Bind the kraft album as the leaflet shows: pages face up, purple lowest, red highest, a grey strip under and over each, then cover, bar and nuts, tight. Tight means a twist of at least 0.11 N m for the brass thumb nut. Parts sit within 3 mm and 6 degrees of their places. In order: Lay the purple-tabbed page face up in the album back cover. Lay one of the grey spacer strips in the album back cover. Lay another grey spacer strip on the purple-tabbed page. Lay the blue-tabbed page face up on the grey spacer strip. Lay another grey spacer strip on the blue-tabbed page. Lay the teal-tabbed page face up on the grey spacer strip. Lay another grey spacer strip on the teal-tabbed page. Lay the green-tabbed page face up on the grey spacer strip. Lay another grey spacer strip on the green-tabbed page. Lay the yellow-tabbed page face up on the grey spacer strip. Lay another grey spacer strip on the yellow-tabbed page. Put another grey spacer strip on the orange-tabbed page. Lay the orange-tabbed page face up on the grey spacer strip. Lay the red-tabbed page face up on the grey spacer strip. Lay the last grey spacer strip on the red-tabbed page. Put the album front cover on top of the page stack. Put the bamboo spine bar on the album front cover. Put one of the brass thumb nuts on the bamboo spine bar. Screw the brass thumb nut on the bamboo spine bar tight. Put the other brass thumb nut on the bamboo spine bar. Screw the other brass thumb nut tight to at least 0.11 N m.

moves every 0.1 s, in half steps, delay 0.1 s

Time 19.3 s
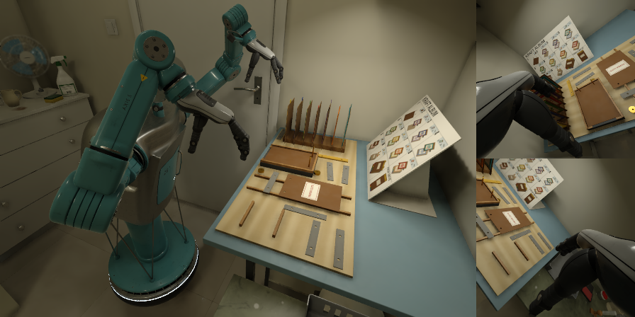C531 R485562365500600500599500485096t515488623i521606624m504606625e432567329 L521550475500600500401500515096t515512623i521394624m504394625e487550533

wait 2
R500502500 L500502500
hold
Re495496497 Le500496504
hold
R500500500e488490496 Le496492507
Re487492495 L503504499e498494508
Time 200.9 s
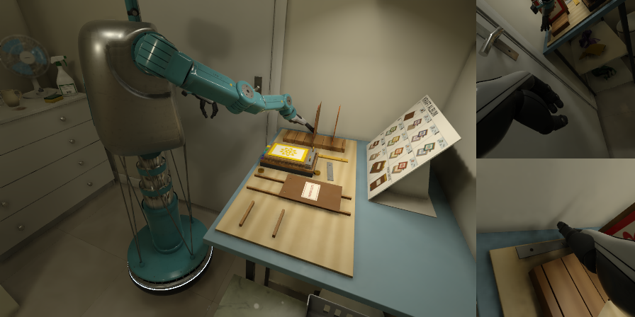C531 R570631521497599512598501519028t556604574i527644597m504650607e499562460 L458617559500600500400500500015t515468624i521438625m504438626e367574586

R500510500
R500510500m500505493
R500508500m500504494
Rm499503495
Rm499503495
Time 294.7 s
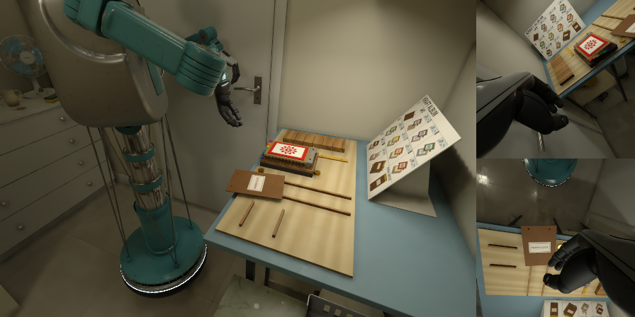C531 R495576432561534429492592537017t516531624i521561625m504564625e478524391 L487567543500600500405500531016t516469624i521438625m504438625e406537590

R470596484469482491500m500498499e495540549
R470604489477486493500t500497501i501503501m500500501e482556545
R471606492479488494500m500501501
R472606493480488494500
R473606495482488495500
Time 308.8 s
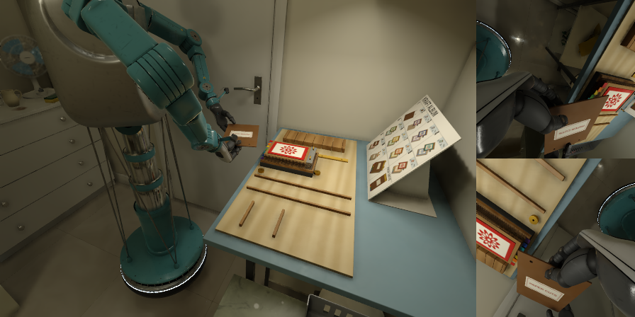C531 R497603449553502585496600500000t516540624i522551626m505552625e461523365 L492602491561503421502400498011t515466624i521440625m504441625e439528574

Lt500497501i500505500m500505500
Li500505500m500505500
Lt500496500i500505500m500505500
Lt500494500i500504500
Lt501492497i499505498m500503498
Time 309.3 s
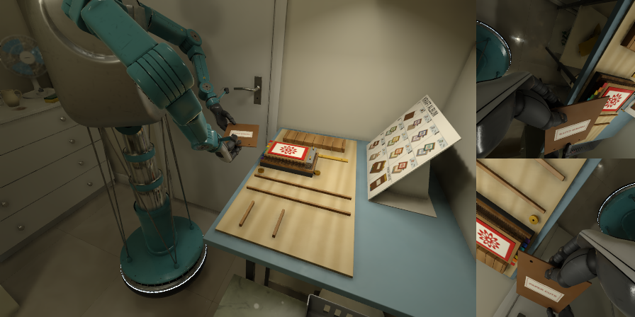C531 R498603449553502585496600500000t516540624i522551626m505552625e461523365 L492602491561503421502400498001t515463625i521447626m504447626e439528574

Lt503477490i498514493m501508495
Lt505464480i498523487m501513492
Lt506461477i499525485m501514491
Lm501514492
hold
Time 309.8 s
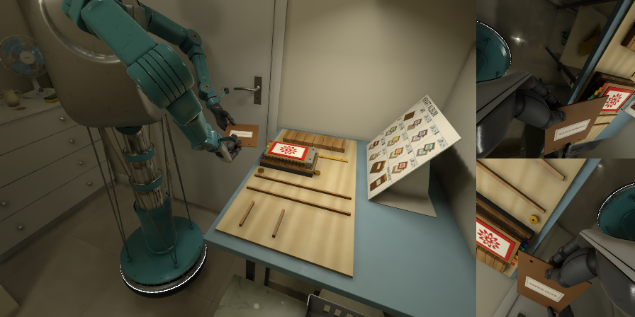C531 R497603449553502585496600500000t516540624i522551626m505552625e461523365 L492602491561503421502400498000t515460624i520449625m504448625e439528574

Li498525486
Lm500515492
hold
hold
Rt503520492i498487495m500492496
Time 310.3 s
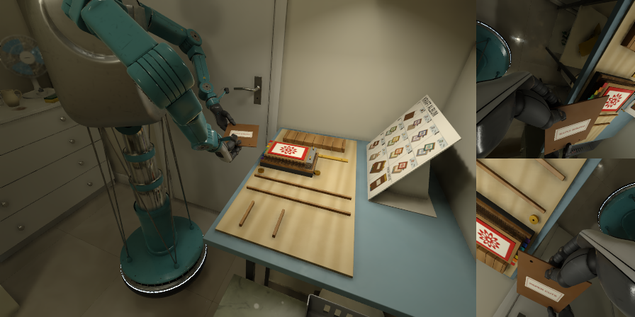C531 R498603449553502585496600500000t516540624i522551626m505552625e461523365 L492602491561503421502400498000t515460624i521449625m504448625e439528574

Rt499500500i500499500m500499500
Rt500499500i500501500m500501500
Rt500499500i499502500m500502500
Rt501500499i500502499m500502499
Rt501499499i500503499m500503499
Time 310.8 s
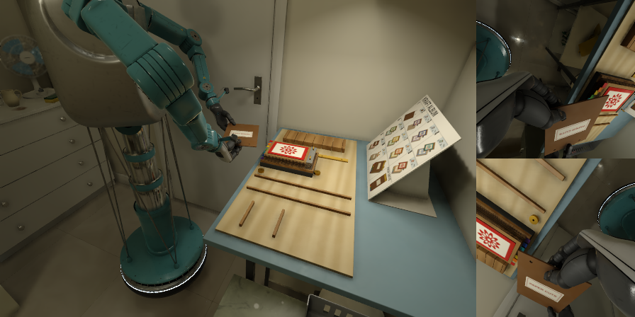C531 R498603449553502585496600500002t516537624i522553626m505554625e461523364 L492602491561503421502400498000t515460624i521449625m503448625e439528574

Rt500492499i500511499m500509500
Rt499489500i499513500m500511501
Rm500509501 Lt505463478m502515491
Rt499497501i499504501
Ri500501500
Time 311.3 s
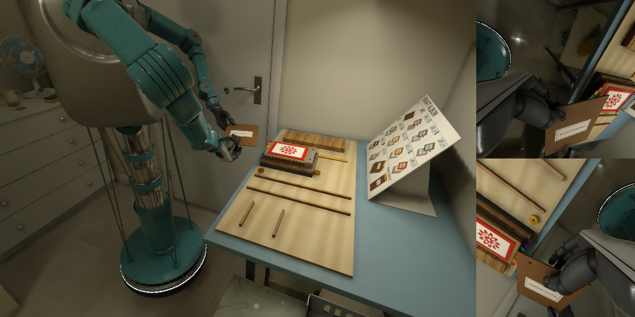C531 R497603449553502585496600500025t515526624i521567625m505566625e461523364 L492602491561503421502400498000t515460624i521449625m503449625e439528574

hold
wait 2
R501500498
R500500496
R497500487
R496500478
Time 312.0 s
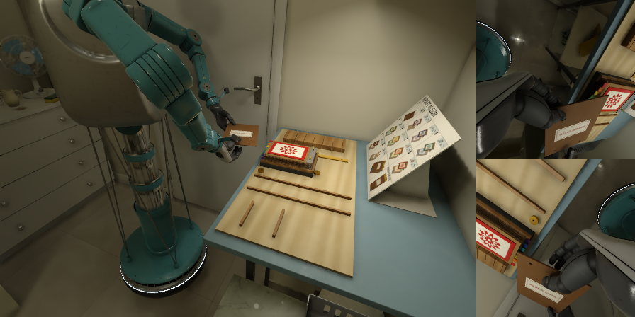C531 R497603448553502585496600500024t515527624i521567625m505566625e461523364 L492602491561503421502400498000t515460624i521449625m503449625e439528574

R495502466
R494502454
R492502446 Lt504463478
R493502444
R494502454
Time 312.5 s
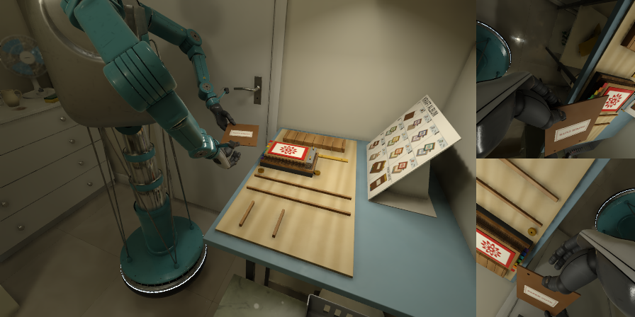C531 R496604437553502585495600500024t515527624i521567625m505566625e455522358 L492602491561503421502400498000t515460624i521449625m503449625e439528574

R496500469
R498500483
hold
hold
hold
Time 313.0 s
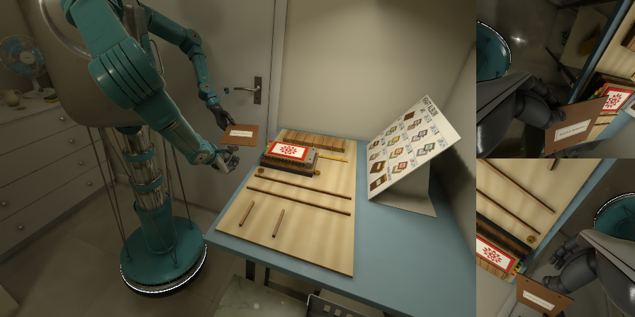C531 R495604431553502585496600500024t515527624i521567625m505566625e451520354 L492602491561503421502400498000t515460624i521449625m503449625e439528574

B500498497
B501492486
B501484471
B501475456
B500469445
B500464436
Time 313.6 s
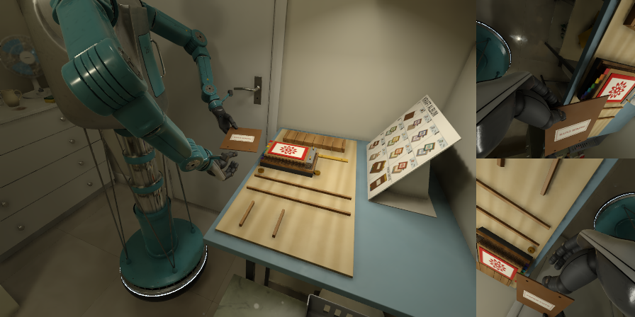C531 R493604418560502580496600501024t515527624i521567625m505566625e443520344 L495602477554503416502400498000t515460624i521449625m503449625e449528564

B500461431
B500460429
B500461431
B500465436
R499498502 B500470444
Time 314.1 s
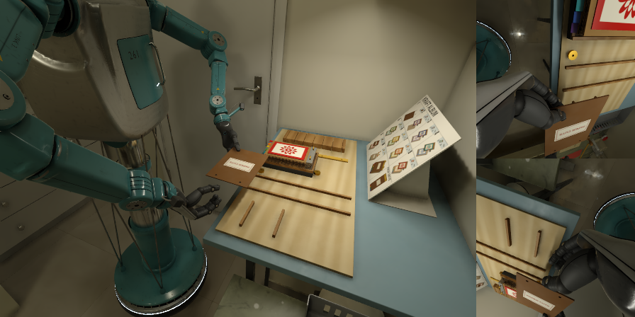C531 R477604368580502561496600502024t515527624i521567625m505566625e406520310 L496602425529503404501400497000t515460624i521449625m503449625e477528518

Lt503463479 B500476456
B501483470
B501491484
hold
hold
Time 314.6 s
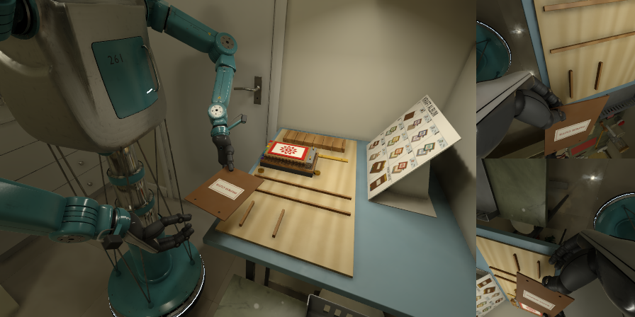C531 R466604349586502550496600503024t515527624i521567625m505566625e391520302 L491602402517503401501400497000t515460624i521449625m503449625e483528501

hold
hold
hold
hold
Lm502516490
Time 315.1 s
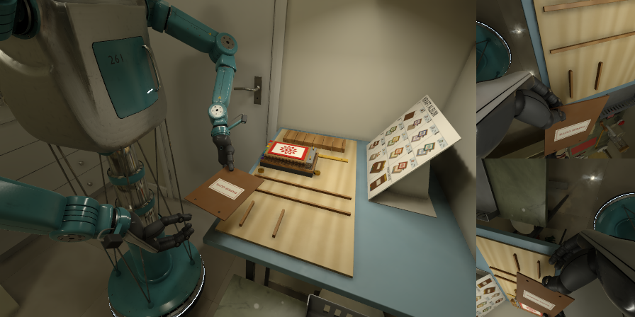C531 R466604349586502550496600503024t515527624i521567625m505566625e391520302 L492602403517503402501400497000t515460624i521449625m503449625e483528502

hold
hold
L503500504500496500500
L506498510502490501500
L511496519502482501500
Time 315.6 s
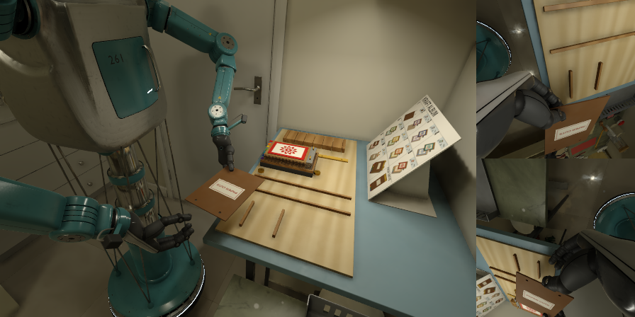C531 R466604349586502550496600502024t515527624i521567625m505566625e391520302 L492602404519503402501400497000t515460624i521449625m505448625e484527502

L515494528503474499500
L521492538504464500500
L526490545506454501500
L530490551506448501500
L532490552506446501500
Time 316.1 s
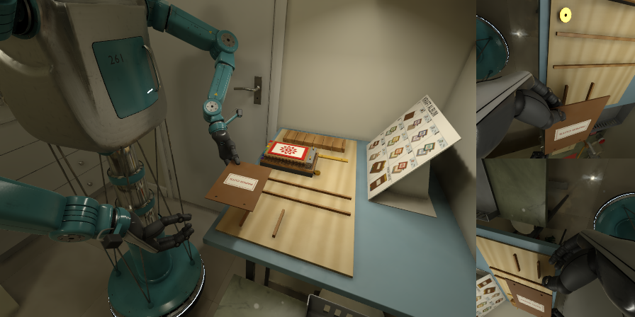C531 R466604349586502550496600502024t515527624i521567625m505566625e391520302 L497601412543507410502400494000t515460624i521449625m505449625e484525504

L533492553506446501500
L533494553506446501500
L534496551506444501500
L534498551506444501500
L535498550506444501500
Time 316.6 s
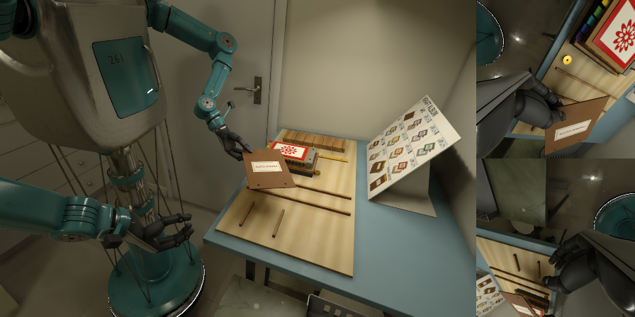C531 R466604349586502550496600502024t515527624i521567625m505566625e391520302 L508599429583513446508401489000t515460624i521449625m505449625e482528505

L537500550506446501500
L537500550506446501500
L538500549507444499500
L536500548507446499500e501508471
L537500546506448501500
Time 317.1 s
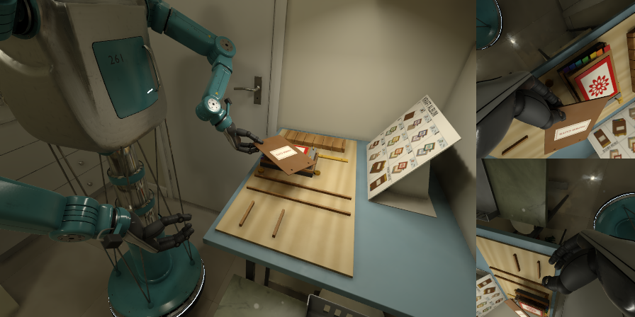C531 R466604349586502550496600502024t515527624i521567625m505566625e391520302 L518599442598515487514402489000t515460624i521449625m505449625e481531502

L536502543506452501500
L532506539504458500500
L526506532504466500500
L521504524504474500500
L512504515502482501500
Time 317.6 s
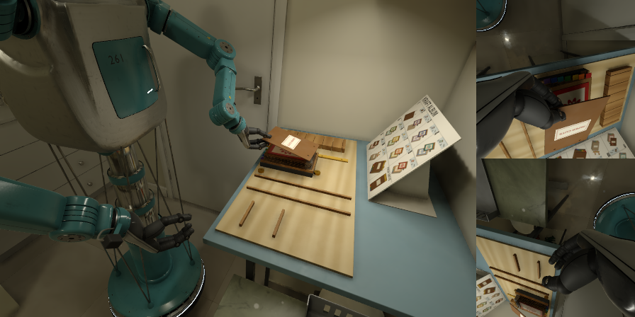C531 R466604349586502550496600502024t515527624i521567625m505566625e391520302 L526600455595515528518402490000t515460624i521449625m505449625e481533496

L507502508500488500500
L504500505
hold
hold
L500500500
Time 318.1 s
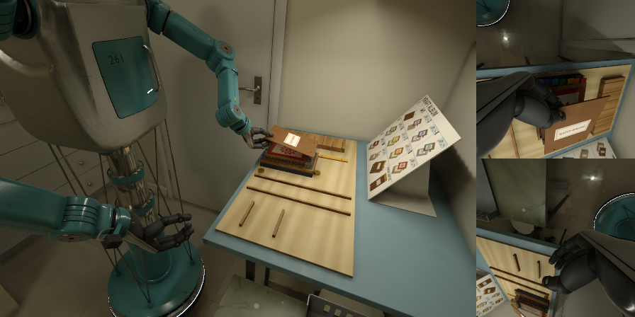C531 R466604349586502550496600502024t515527624i521567625m505566625e391520302 L528600457592515537520402491000t515460624i521449625m505449625e481533494

hold
hold
hold
L499500502
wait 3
L503506499t505463479
L503510499499500497500
L501510498
L501506498498500499500
